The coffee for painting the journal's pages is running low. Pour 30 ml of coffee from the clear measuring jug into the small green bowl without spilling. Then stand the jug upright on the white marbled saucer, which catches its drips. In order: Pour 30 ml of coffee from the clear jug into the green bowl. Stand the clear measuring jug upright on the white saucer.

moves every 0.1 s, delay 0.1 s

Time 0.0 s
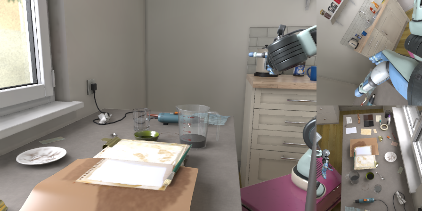C511 R588508488458501591587530540080t513490603i518589604m503590605r489590602l476588586e682467436

hold
R500499499t506503501i500503499m500501500
Rt531522501i501508497m500508499r500503499
Rt549548489i503521488m500521494r499511496l498504498
Rt543569472i504526481m500528489r497523487l495508494
Rt509575460i504523481m500525486r496526483l492513488
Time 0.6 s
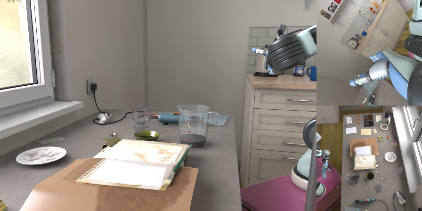C511 R588508487458501591587530540076t543509604i519597601m503599604r489594601l476588585e682467436

Rt488553469m500518487l492512488
Rt483528483i501505495m500508493r498509492l495506494
R500500500t490511493i500501499m501502498l497503497
Rt496503499i499484509m501490507r500497502l499503497
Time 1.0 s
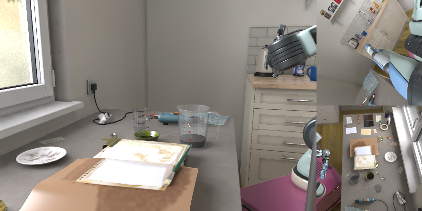C511 R588508487458501591587530540027t554582565i522618585m503626589r485619584l468599576e682467436

Rt501498502i498464511m501470512r502481511l501493504
Rt501497503i497456502m500454507r503460511l504475509
Rt503497502i498467494m500460499r503458504l505463504
Rt504497501m500475493r502468496l504469497
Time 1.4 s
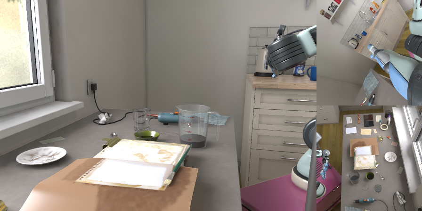C511 R588508488458501591587530540000t551584565i520584595m504596601r487600595l469590582e682467436

Rt503498500i500495497
Rt502498501r500493497
Rr500497498l501497497
Rt500499501r500498498e499497507
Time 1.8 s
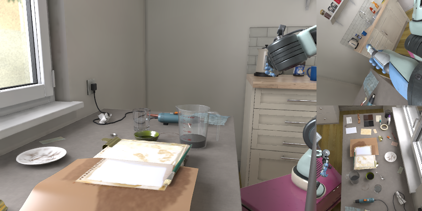C511 R588508488458501591587530540000t554581566i519568588m504571594r489568591l473560579e682467436

Re497492518
Re495490524
Re494490525
Re493491525
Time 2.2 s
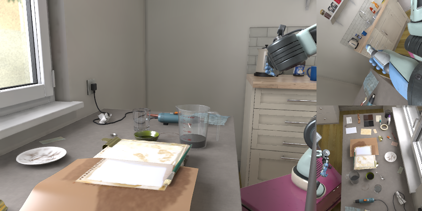C511 R588508488458501591587530540000t554580567i519568588m504571594r489566589l474558576e681464442

Re493492524
R499499500499500501500e494494519
R497500499497501504500e496496511
R494500499493501508500
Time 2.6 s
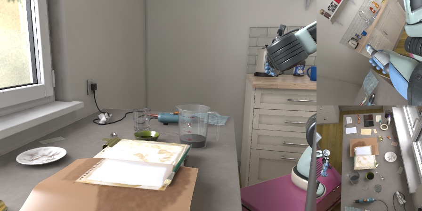C511 R588508488457502590586531540000t554580567i519568588m504571594r489566589l474558576e678460452

R489501499489502512500
R486502499486503515500
R484504499483503518500
R483505499482504519500
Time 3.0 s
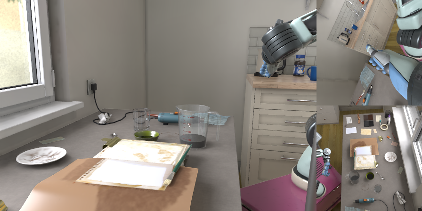C511 R584509487460509591580551531000t554580567i519568588m504571594r489566589l474558576e676460453

R483507498481505519500e498498507
R483509498481505519500e499498507
R483510497482506519500
R483511496482507519500
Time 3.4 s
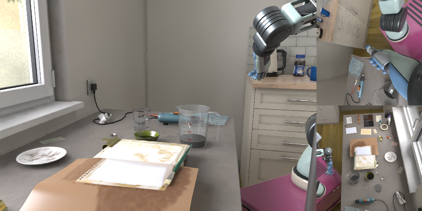C511 R576513487462524589563578506000t554580567i519568588m504571594r489566589l474558576e675459456

R484512496481507519500
R483512495480507519500
R483513494481508518500
R483513493481509517500
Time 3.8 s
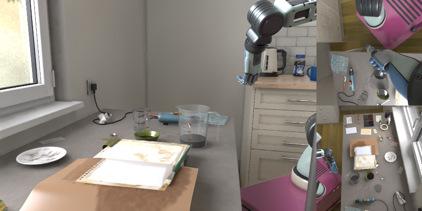C511 R569519484463538585537590476000t554580567i519568588m504571594r489566589l474558576e675459456

R483513492481510517500
R482513491481510517500
R482512491481510517500
R481510490481511516500
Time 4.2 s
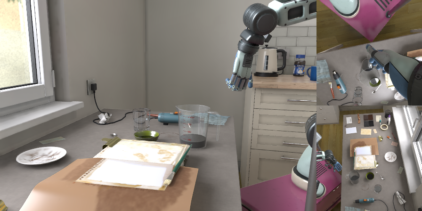C511 R561526481464553577507584446000t554580567i519568588m504571594r489566589l474558576e675459458

R480509490481511516500
R479509490480512516500
R479507490481512515500
R477505489481512515500
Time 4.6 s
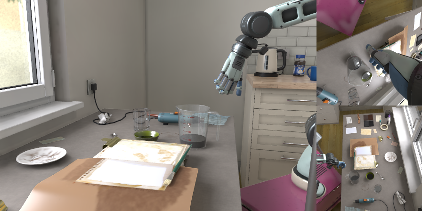C511 R552530476463565566477563426000t554580567i519568588m504571594r489566589l474558576e673458460

R476502489481513515500
R475500490481514515500
R473499490481514515500
R471497489481513515500
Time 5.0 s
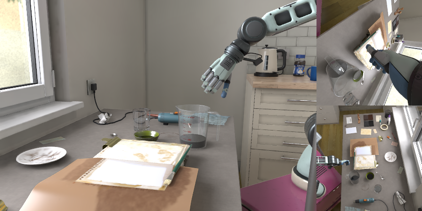C511 R541532471460574554450531420000t554580567i519568588m504571594r489566589l474558576e670457463

R470494489482513514500
R470492489482514514500
R472492490484513513500
R474492491486511512500
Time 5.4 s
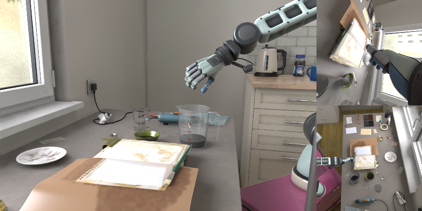C511 R528530466454579541430496429000t554580567i519568588m504571594r489566589l474558576e663455468

R477492491487510510500
R480493491489509508500
R482493492491508508500e484499516
R483493492491508508500
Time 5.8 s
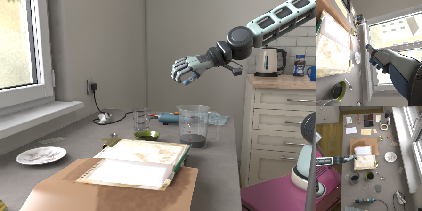C511 R517527462449579533421473445000t554580567i519568588m504571594r489566589l474558576e655454474

R480492490488510509500
R474491488484513511500
R472491485483515513500
R473493484482517513500
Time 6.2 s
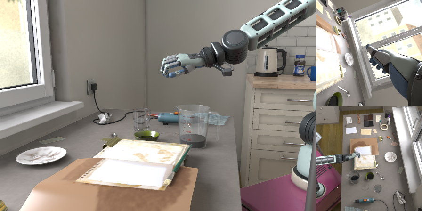C511 R507524458443578527419453465000t554580567i519568588m504571594r489566589l474558576e647453477

R478496484482516513500
R481498483482517513500
R486500482482517512500
R490503483482517512500
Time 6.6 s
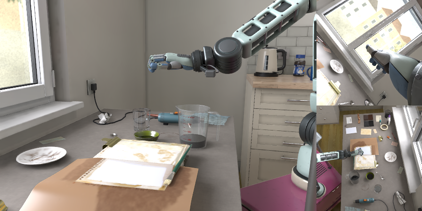C511 R497522451435573522426433502000t554580567i519568588m504571594r489566589l474558576e633454473

R495506484482518513500
R501507485482518513500
R507509487483518513500
R512511490484517513500
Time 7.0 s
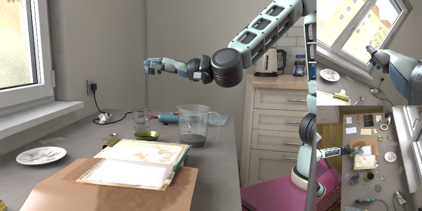C511 R494524445428566521444427540000t554580567i519568588m504571594r489566589l474558576e621456467

R517512494484517513500
R522512498484517514500e489505485
R527513502484518515500
R531513507486517516500
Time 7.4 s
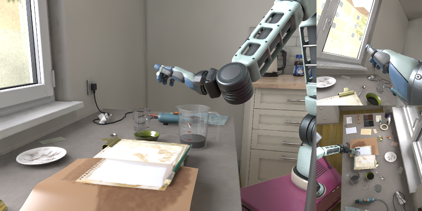C511 R501530442422557526474432569000t554580567i519568588m504571594r489566589l474558576e614459461

R534513514487517517500
R537513518487517518500
R540513522488517518500
R541513525489516518500
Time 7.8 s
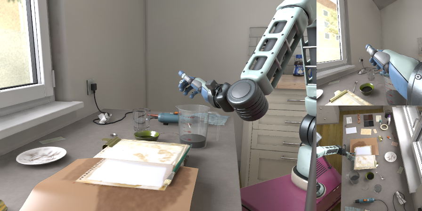C511 R515535448417542536510447584000t554580567i519568588m504571594r489566589l474558576e612460458

R541513528490516519500
R542514530492516520500
R541516530494515519500
R539517530495514519500
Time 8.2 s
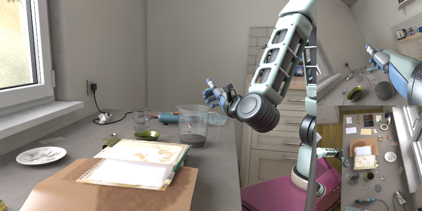C511 R534540461418524552543468584000t554580567i519568588m504571594r489566589l474558576e612460457

R537521530496513518500
R535526530498512517500
R527529527499510515500e477511488
R518532522499508511500
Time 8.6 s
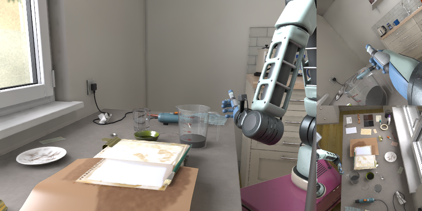C511 R550549474425505566565487575000t554580567i519568588m504571594r489566589l474558576e608462456

R509529515499505506500
R503522509
R500513504
hold
